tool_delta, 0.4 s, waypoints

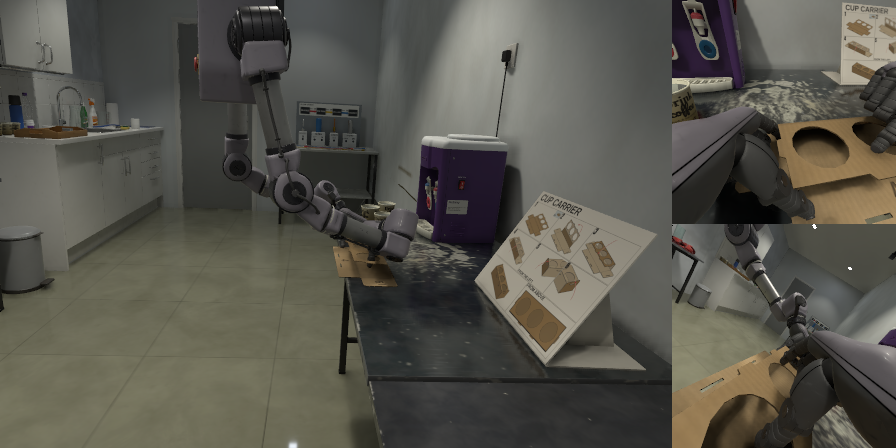R 106 402 1268, -19 89 41, -29 -45 85, 64, tips 16 -10 122, 25 94 127, 5 44 74, -11 40 66, -27 38 59. L 97 430 1412, 9 80 -60, -98 -2 -18, 57, tips 19 6 125, 24 -89 128, 5 -44 74, -11 -40 66, -27 -37 59. Base. Camera 1192, 1 25 97, 100 -5 0

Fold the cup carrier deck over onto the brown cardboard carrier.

R506501512498502495496t497502501i500499500m500500500r500501500l500500499 L495509496498498498524t493511496i503473491m500500499r500500500l500500501 B500500500
